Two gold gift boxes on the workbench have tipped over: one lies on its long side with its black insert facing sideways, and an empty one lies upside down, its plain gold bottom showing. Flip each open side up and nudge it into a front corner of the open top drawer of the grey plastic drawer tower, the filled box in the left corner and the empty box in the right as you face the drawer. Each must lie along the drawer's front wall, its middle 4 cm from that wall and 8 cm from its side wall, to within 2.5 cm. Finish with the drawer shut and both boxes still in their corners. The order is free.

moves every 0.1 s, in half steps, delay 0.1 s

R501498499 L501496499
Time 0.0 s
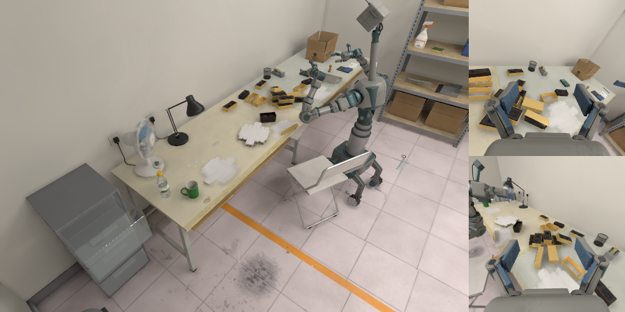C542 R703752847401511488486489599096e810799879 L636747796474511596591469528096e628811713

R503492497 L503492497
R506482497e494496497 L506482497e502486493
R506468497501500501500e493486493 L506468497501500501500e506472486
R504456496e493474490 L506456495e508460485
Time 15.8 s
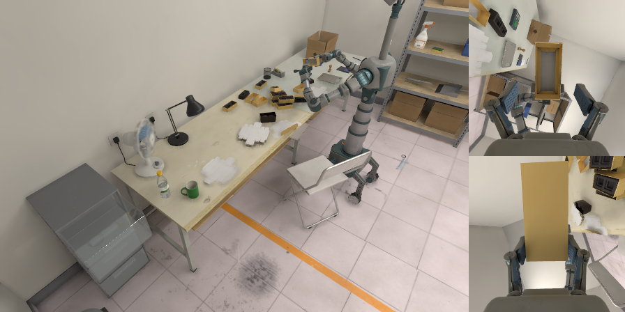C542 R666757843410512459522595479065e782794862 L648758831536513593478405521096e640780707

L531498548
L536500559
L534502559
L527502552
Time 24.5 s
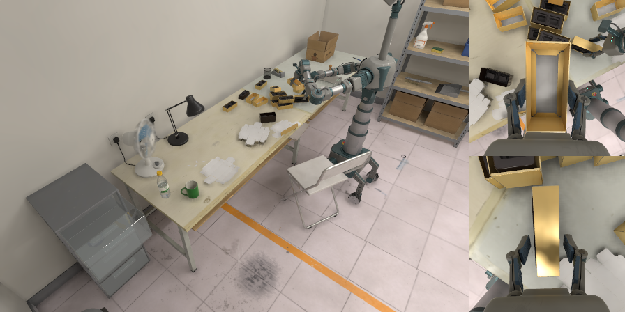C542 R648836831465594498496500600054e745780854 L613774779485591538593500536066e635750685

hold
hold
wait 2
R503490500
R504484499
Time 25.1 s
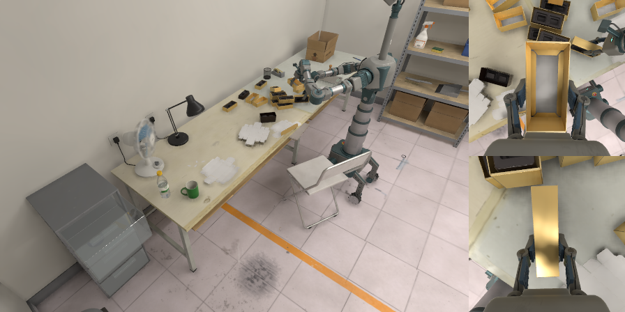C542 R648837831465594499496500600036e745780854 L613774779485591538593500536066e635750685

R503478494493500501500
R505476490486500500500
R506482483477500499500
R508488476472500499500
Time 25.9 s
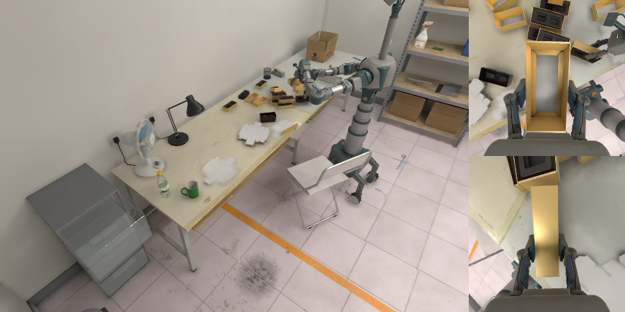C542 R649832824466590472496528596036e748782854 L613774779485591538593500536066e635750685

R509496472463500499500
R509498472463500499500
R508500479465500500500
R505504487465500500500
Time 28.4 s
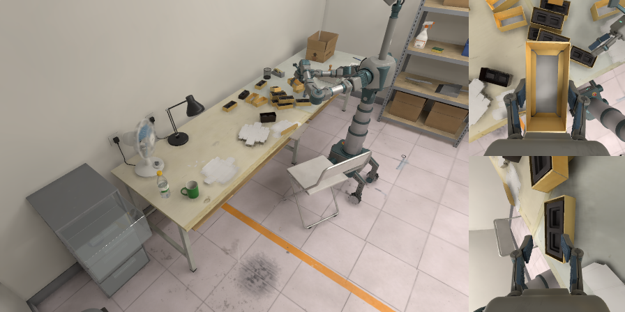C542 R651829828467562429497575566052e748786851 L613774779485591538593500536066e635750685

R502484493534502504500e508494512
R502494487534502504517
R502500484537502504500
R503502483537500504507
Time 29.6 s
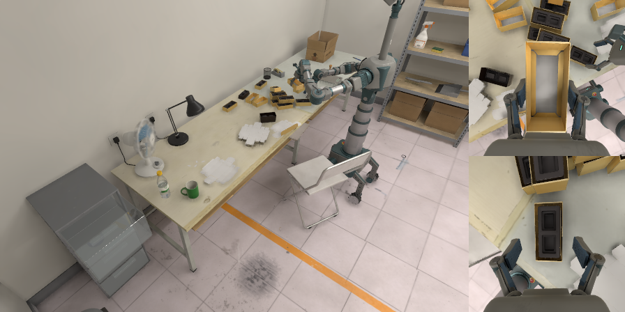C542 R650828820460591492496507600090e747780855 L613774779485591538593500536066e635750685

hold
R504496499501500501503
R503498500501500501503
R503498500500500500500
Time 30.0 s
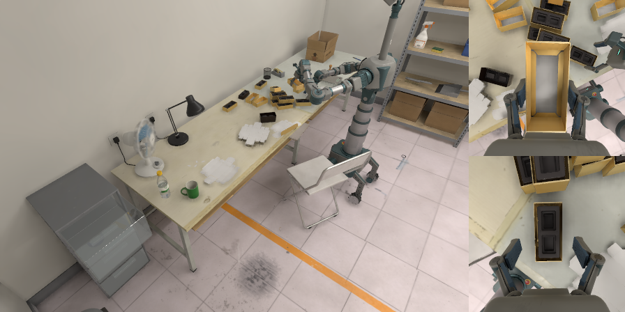C542 R650828819459591498496500600092e746780854 L613774779485591538593500536066e635750685

hold
hold
R499508501
R493522501500502500500
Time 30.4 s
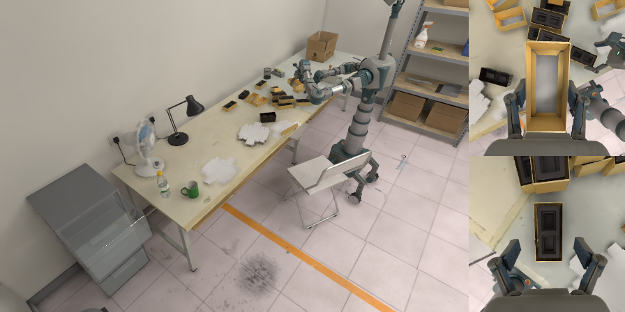C542 R650828819459591499496500600093e746780854 L613774779485591538593500536066e635750685

R490538501
R487548501500502500500
R490550501
R494544500
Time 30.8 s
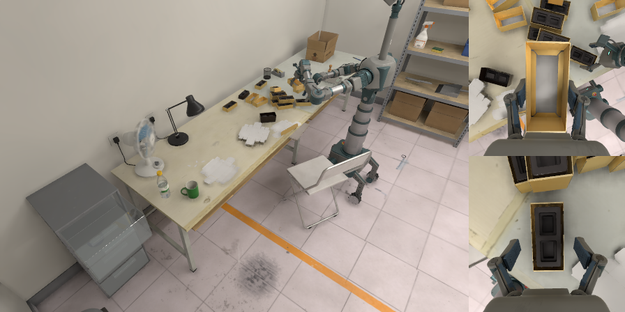C542 R648836819460592499497500600093e744783851 L613774779485591538593500536066e635750685

R500532500
R500518500
R500506500
R503500500
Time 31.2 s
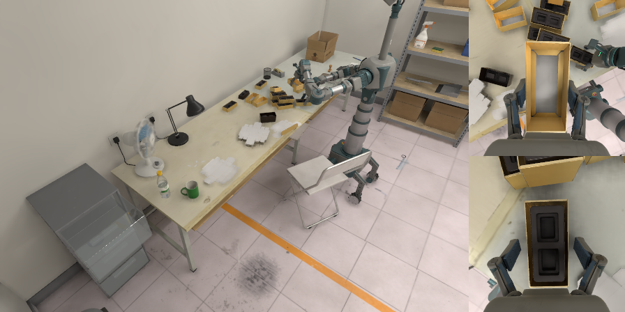C542 R646844819460592499498500600093e744785848 L613774779485591538593500536066e635750685

hold
R503498500500500500471
hold
hold
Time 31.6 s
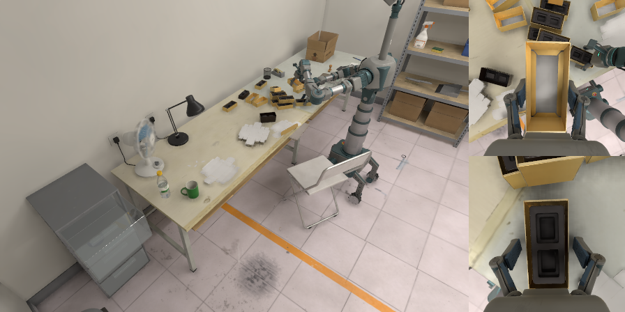C542 R646844819460592499498500600085e744785848 L613774779485591538593500536066e635750685

hold
hold
hold
R506484500
R508472500
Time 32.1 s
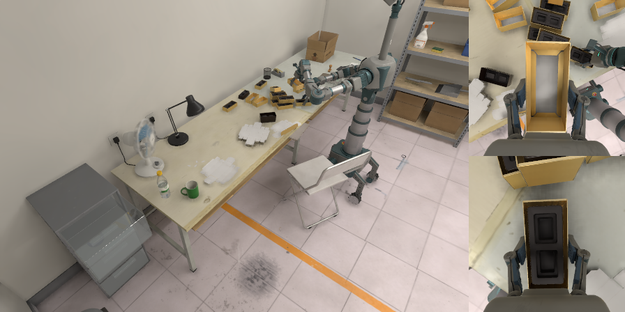C542 R646844819460592499498500600065e744785848 L613774779485591538593500536066e635750685

R513454499
R517438501
R521428511501502501500
R523426522
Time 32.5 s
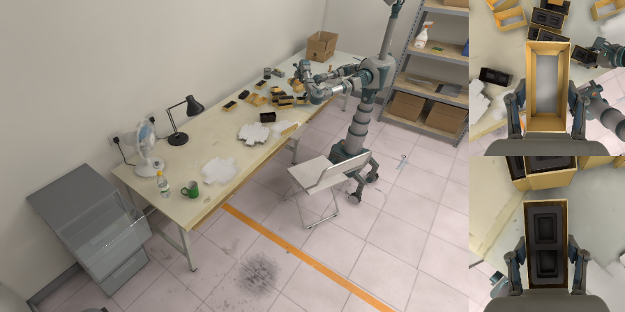C542 R648836819460591499498500600065e745783852 L613774779485591538593500536066e635750685

R527428540500504500500
R532434555499506499500
R536436570499506499500
R537438578500506500500
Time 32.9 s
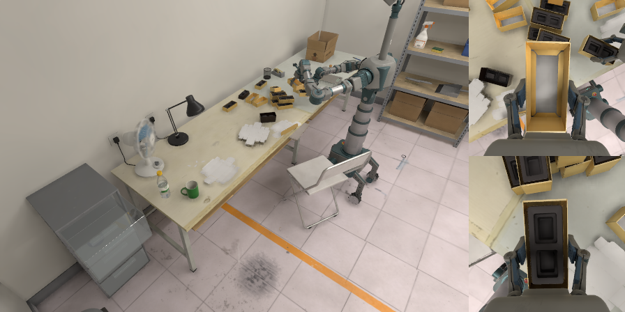C542 R653821827459591501501500600065e750777860 L613774779485591538593500536066e635750685

R539438582500508500500
R539440579500508500500
R539438579500508500500
R537440580500508500500 L503496503
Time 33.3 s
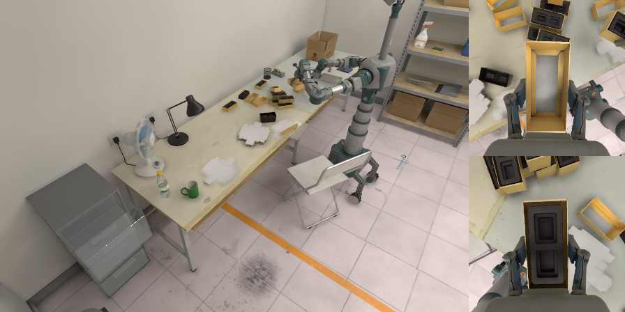C542 R661809844459591503506500600065e759771869 L613774779485591538593500536066e635750685

R537440580500508500500 L502496511
R539440579500508500500 L502494526
R539440579500508500500 L500492547500502500500
R539440579501508499500 L499490566501504501500
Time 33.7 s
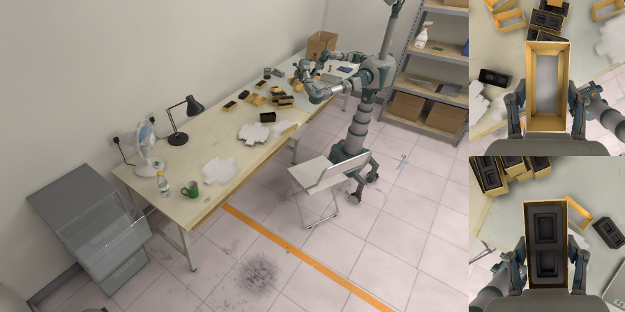C542 R669796861459591505512500599065e768764876 L613773782485591538593500536066e634751688

R537440580501508499500 L502488581501506501500
R539442579500506500500 L500488588499506501500
R539440579500506500500 L500488591499506501500
R540442578500508500500 L500488591501504501500
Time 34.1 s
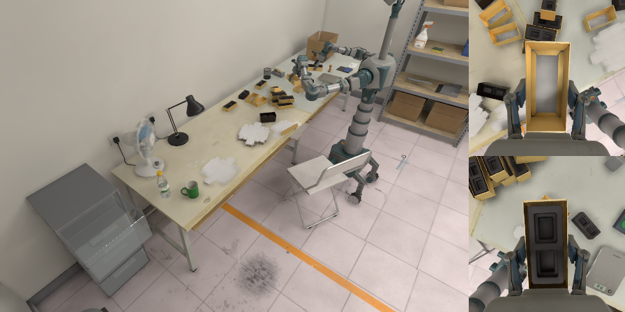C542 R676784879460591507517500598065e775757880 L612772798487592538595500532066e631753705

R536444573500508500500 L502488584501504501500
R531452562500506500500 L502488572501504501500
R524460546500506500500 L501490554
R516474529 L500494533501502501500
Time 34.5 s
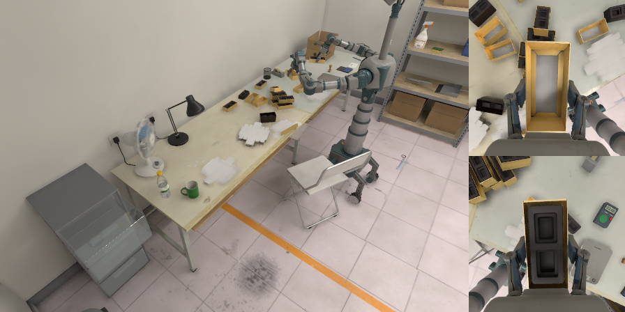C542 R683773894460591509522500598065e780751882 L612770817489592538596500529066e630752723

R510486513 L500496514
hold
hold
L502496496
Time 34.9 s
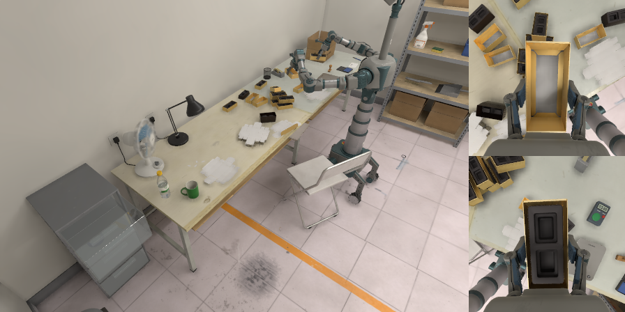C542 R685770899460591509524500597065e781749882 L612770821489592538596500528066e631751728

hold
hold
R500496497
R499496496 L500498497
hold
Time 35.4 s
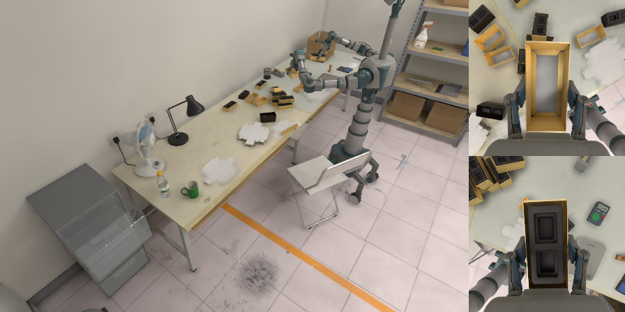C542 R685770899460591509524500597065e781749882 L612770821488592539596500528066e631751727

hold
hold
B496499500
B486495500
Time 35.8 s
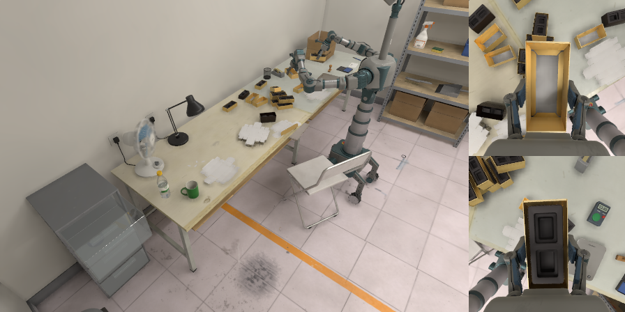C542 R685770899461591509524500597065e781749882 L612770821488592539596500528066e631751727

R504496496 L504494496 B472490501
B459485501
B450482500
B445481500
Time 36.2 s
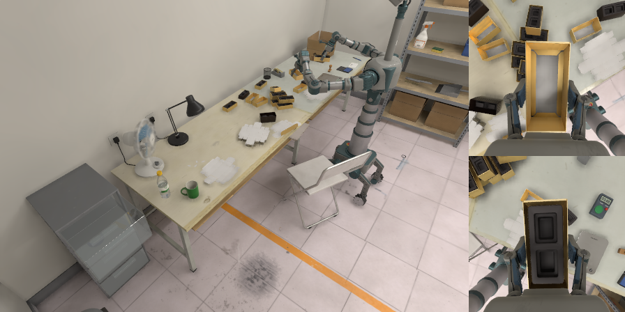C542 R696770892461592510524500597065e791749878 L623770814489592539596500528066e641751722

B446481501
B451483501
B460487501
B473492500
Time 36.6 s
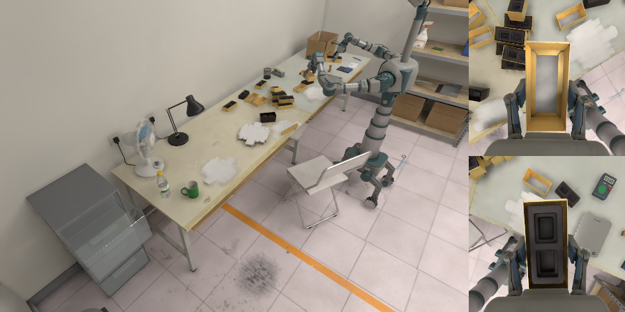C542 R720770883460591509523500597065e813749868 L647769805488591539596501528066e663751712

B488497500
B494501500
B490505501
B480508502
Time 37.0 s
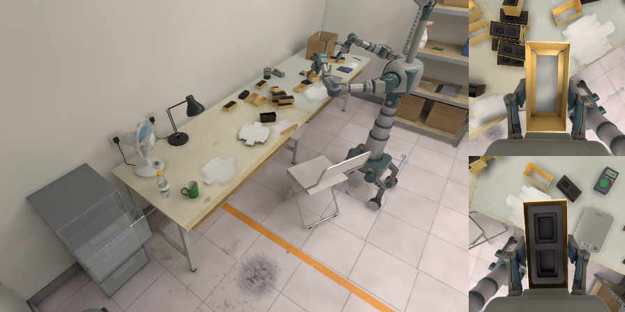C542 R723771880460591509523501597065e819749864 L651770802488592538596500528066e670751708

B471512502
B462515503
B454517504
B449519504
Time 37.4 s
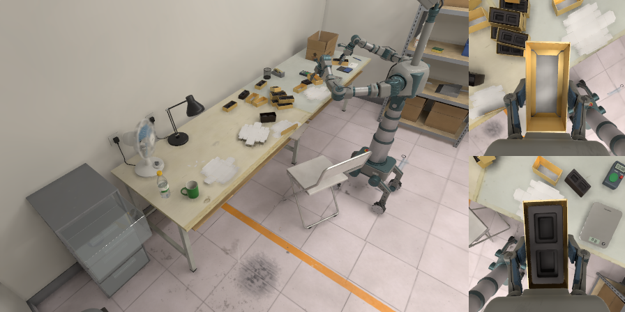C542 R729770865460591509522500597065e824749853 L656770787488592538596500529066e675751695

B443522504
B440524505
B436525506
B435526505
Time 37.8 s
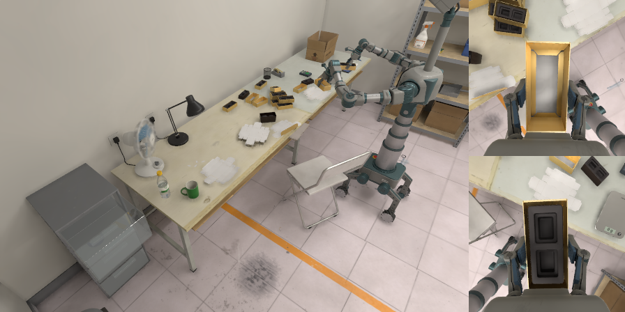C542 R738770841460591508521500598065e833749830 L667770761487592538595500530065e687751671

B435526505
B436525505
B438524505
B442522505
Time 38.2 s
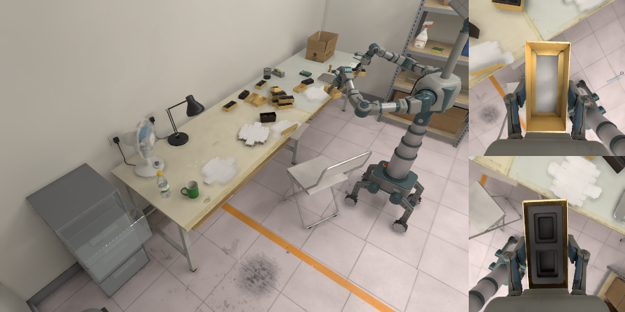C542 R749770812460591508520500598065e844749804 L679770732487591538595500532065e700751643

B448520505
B454518504
B461516503
B469513502
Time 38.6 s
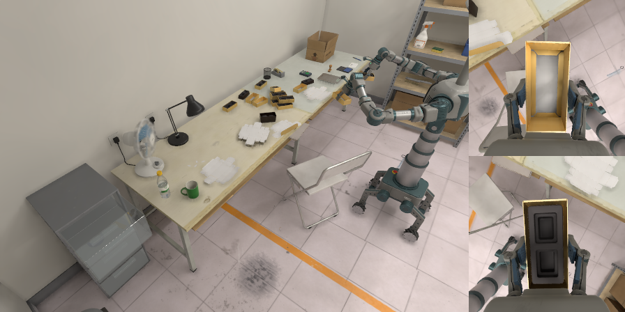C542 R758770790460591508519500598065e854749782 L689770709486591538594500533065e712751619

B476509502
B486505501
B495503501
B499504500
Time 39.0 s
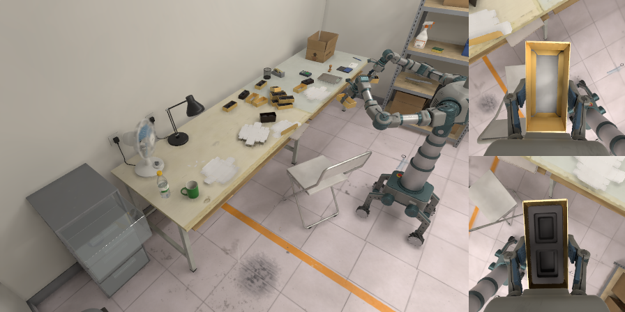C542 R762770781460591508518500598065e858749772 L693770699486591538594500534065e718751608

B500510500
B499517500
B498525500
B496532501
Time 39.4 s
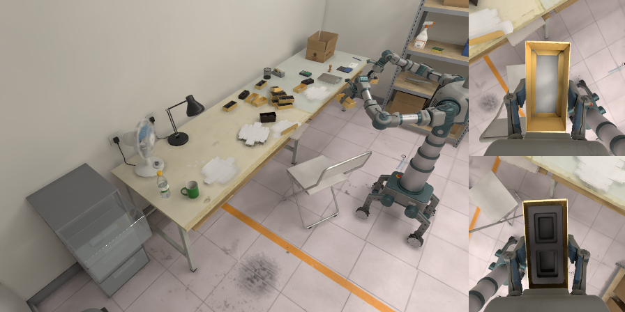C542 R760771780460591507518501598065e856749769 L691770698486592537594501534065e716751605

B496538501
B495543500
B495548500
B494552501
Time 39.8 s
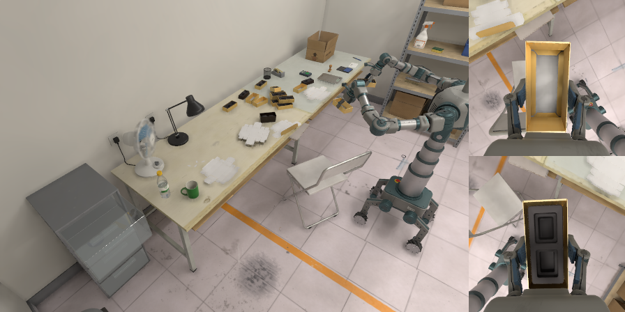C542 R749770764460591507518500598065e846749755 L680770682486592538594500534065e707751590

B494557501
B494562501
B493566501
B493569501
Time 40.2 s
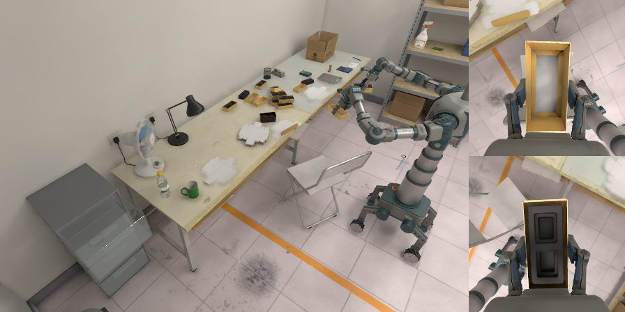C542 R734770743460591507517500598065e832749735 L666770661486592538594501534065e693751571

B493570501
B492573501
B492573501
B492573501
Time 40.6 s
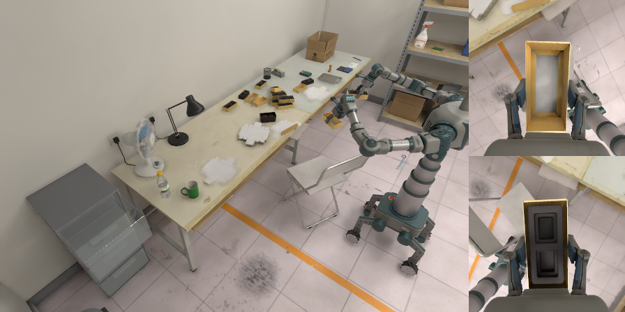C542 R716770717460591507517500599065e815749710 L648770635486592538594500534065e676751545

B492573501
B492572501
B493570502
B493568502
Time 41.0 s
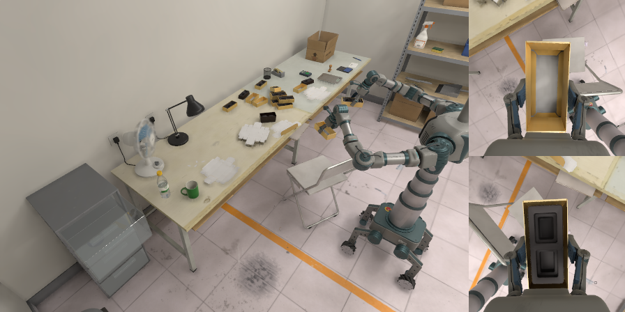C542 R698770690460591507517500599065e798749684 L631770608486592538594500535065e659751519

B493565501
B494560500
B494556501
B495551501
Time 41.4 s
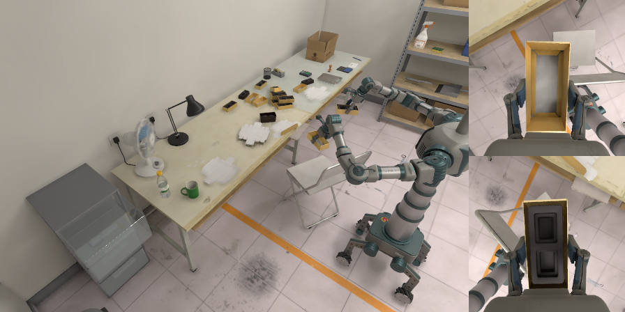C542 R682770667460591507517500599065e781749661 L615770584486591538594500535065e643751495

B495547501
B496541501
B496535500
B497529500
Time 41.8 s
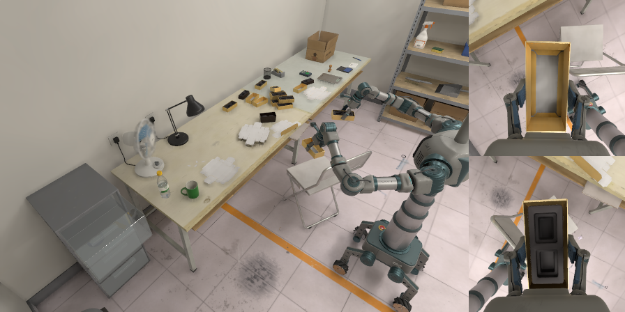C542 R671770650460591507516500599065e770749644 L604770568486591538594500535065e632751478

B498523500
B499515501
B499508500
hold
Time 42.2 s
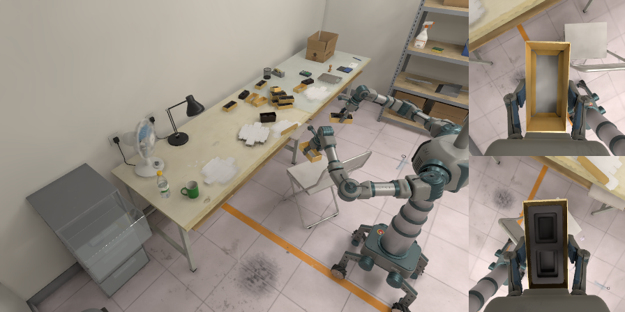C542 R666770643460591507516500599065e764749635 L599770560486591538594500535065e626751470

hold
hold
hold
hold
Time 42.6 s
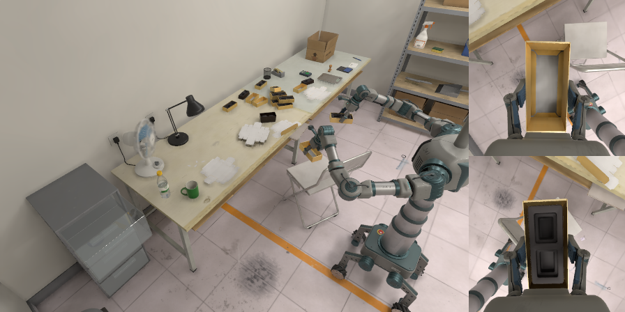C542 R667770644460591506516500599065e764749635 L600770561485592538594500535065e626751469

hold
hold
hold
hold
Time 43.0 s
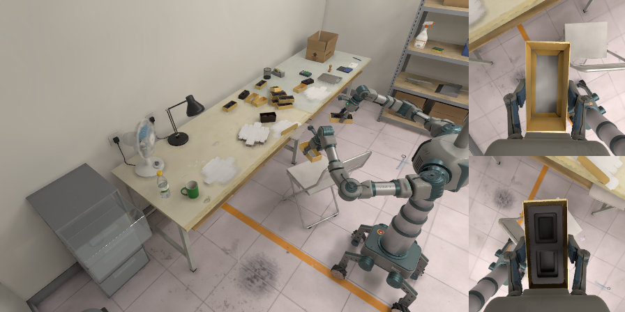C542 R666770643460591506516500599065e764749635 L599770561486592538594500535065e626751469

hold
B500501500
B502502500
B504505500
B506508500
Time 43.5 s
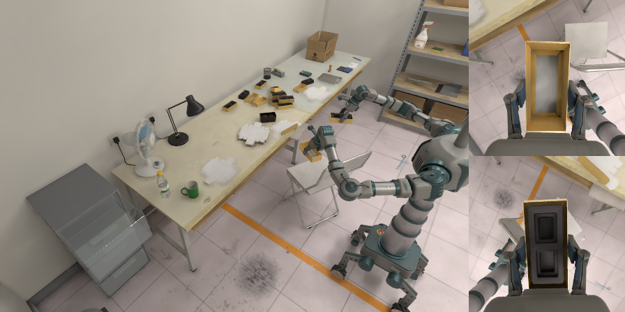C542 R666770643460591506516500599065e763749635 L599770561485591538594500535065e625751469

B507512500
B509514500
B512517500
B514520500
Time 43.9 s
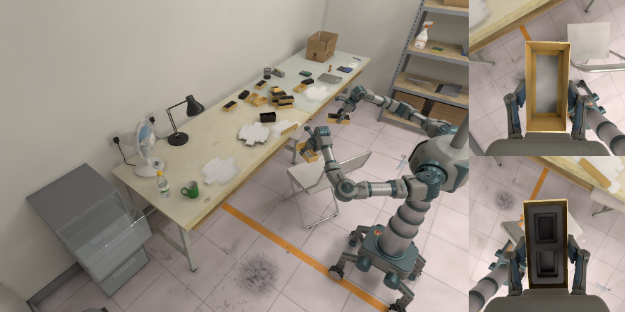C542 R660770642460591506516500599065e758749633 L593770559485592538594501535065e620751467

B516523500
B517525500
B519527500
B521530500
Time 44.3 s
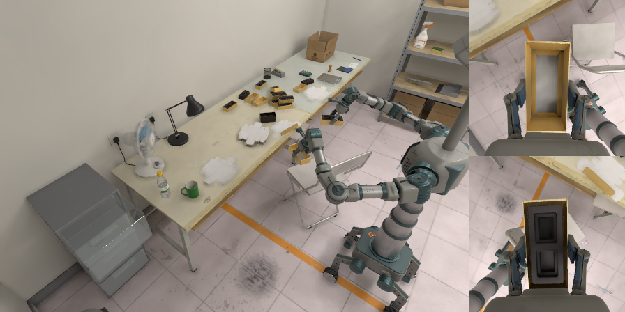C542 R648770638460591506516500599065e746749630 L581770556486592538594500535065e609751464

B523533500
B525536500
B527538500
B528540500
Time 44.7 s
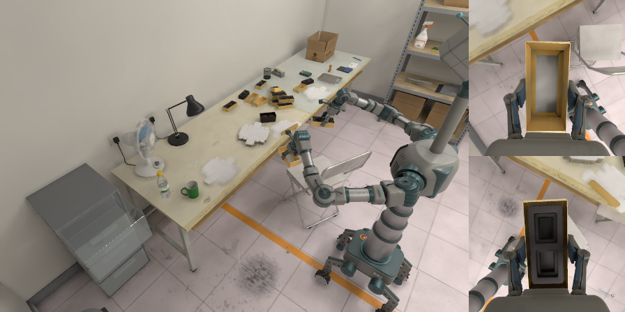C542 R631770634460591506516500599065e730749625 L564770551485592538594500535065e593751459

B529543500
B531545500
B533547500
B534548500
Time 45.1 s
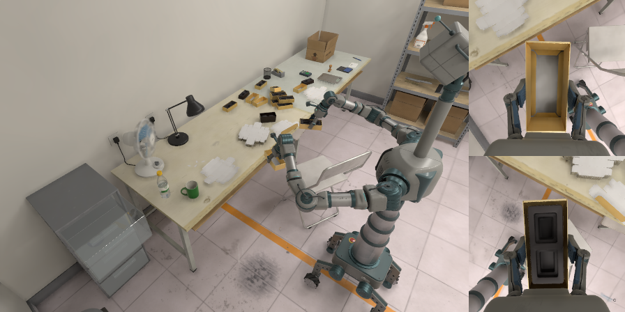C542 R610770627460591506516500599065e709749619 L543770545485592538594500535065e571751453

B535551500
B536552500
B538555500
B539556501
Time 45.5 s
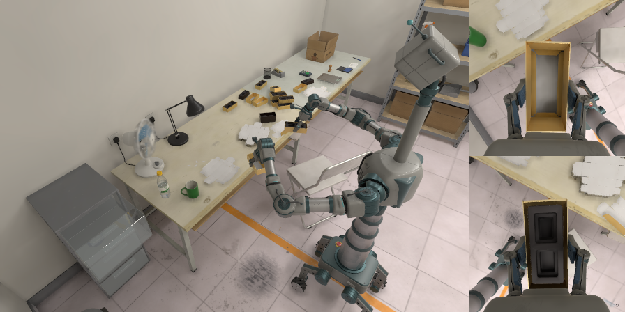C542 R584770620460591506516500599065e684749612 L517770538485592538594500535065e546751446

B539557501
B540558500
B541559500
B542560500
